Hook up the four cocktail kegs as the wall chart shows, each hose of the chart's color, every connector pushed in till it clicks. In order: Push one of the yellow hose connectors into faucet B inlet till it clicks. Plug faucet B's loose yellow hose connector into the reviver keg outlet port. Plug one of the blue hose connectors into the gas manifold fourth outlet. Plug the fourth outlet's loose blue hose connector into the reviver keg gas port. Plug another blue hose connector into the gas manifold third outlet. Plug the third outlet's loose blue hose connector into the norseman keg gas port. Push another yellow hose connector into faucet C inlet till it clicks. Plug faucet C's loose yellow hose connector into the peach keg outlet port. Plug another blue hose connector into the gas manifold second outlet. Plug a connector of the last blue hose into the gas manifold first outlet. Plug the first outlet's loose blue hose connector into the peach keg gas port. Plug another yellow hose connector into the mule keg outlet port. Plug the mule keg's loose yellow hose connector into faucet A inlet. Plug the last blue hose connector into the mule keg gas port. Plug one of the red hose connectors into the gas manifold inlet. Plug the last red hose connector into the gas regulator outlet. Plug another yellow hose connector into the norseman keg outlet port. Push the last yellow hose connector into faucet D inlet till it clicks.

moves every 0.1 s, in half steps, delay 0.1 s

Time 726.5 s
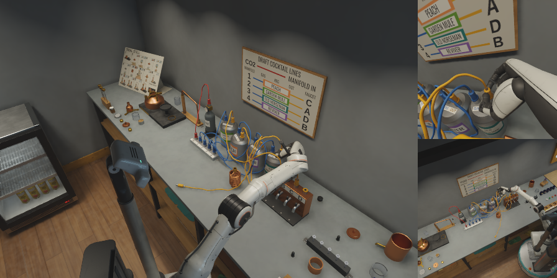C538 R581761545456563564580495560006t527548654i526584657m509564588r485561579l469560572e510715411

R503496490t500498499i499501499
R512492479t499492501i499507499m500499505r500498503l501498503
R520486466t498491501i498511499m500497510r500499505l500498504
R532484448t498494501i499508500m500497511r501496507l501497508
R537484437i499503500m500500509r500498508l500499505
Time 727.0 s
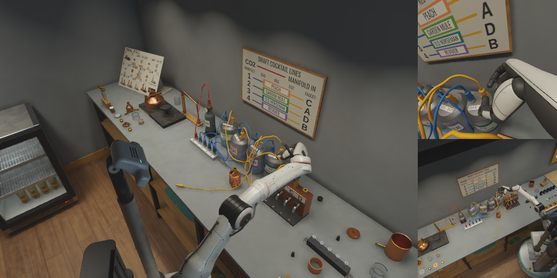C538 R586759538456563564580495560018t525539654i524595656m509561598r486558585l469557577e511714408

R527488457i500499500m500501506r500499506l500500504
R508494483m500500504r500501505l501500502
Rr500500503l501500502
Rr500500503l501500502
R500494496l500500502
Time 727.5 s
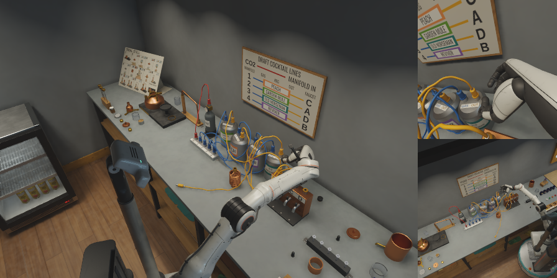C538 R589758533456563564580495560018t525538654i524594656m509561605r486557593l469557583e512713406

R505476491498502502500m499500501l500499502
R509452489496506502500l501499501
R509428493495512507500
R504418500489520511500
R496418504485526514500
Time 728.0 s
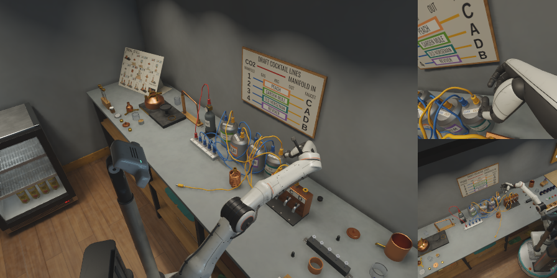C538 R592745532458564564585503553018t525538654i524594656m508561605r486557594l470556584e511712406

R489420507483528514500
R482430504483528514500
R474442503481530514500
R468456500481530514500
R459462497481530514500
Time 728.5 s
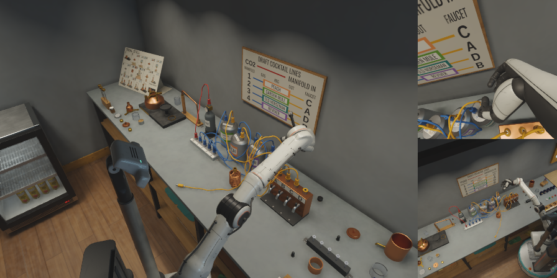C538 R587728534467569565594522526018t525538654i524594656m508561605r486557594l470556584e507713411

R453472491481528514500
R444478486482528516500
R438488483481528514500
R433496479481526514500
R425504474479526514500
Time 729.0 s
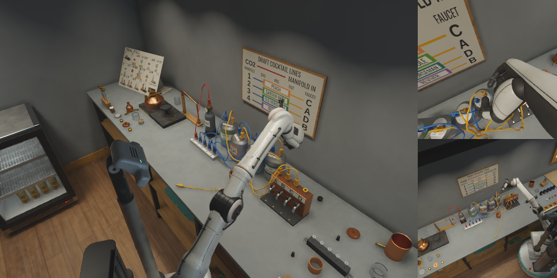C538 R574723531475574562593536494018t525538654i524594656m508561605r486557594l470556584e499711415

R422510470480528516500
R416512469480528516500
R414518467477526515500
R414522465477526515500
R411528464478526517500
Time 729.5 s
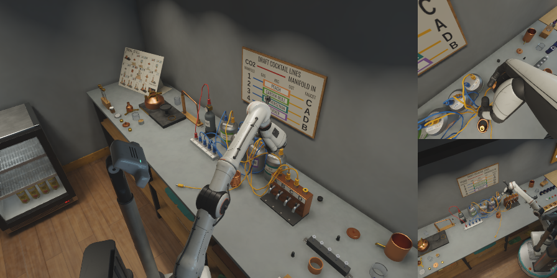C538 R553727523481581555582544463018t525538654i524594656m508561605r486557594l470556584e488702414

R409530462478526517500
R407534462478526517500
R407536462478526517500
R405540460476526519500
R407540462476526519500
